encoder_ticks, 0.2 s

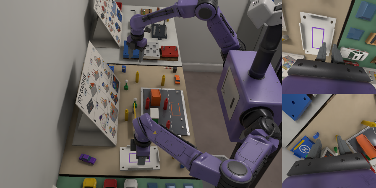R joints 148 -1 -15 90 30 -70 -60, 540 -339 123, 0 0 -100, -88 48 0, 52. L joints 113 56 66 104 -48 -99 78, 501 255 65, 1 0 -100, -5 100 0, 22. Torso joints 632. Base. Camera 549 908 1058, -3 -72 -69, -100 -1 6
3727,2042,1872,3068,2385,1257,1362,52,3338,2684,2798,3236,1498,923,2938,22,632,0,0,2048

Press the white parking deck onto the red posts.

3726,2043,1872,3069,2384,1258,1361,52,3315,2692,2796,3234,1472,936,2940,22,633,0,0,2048
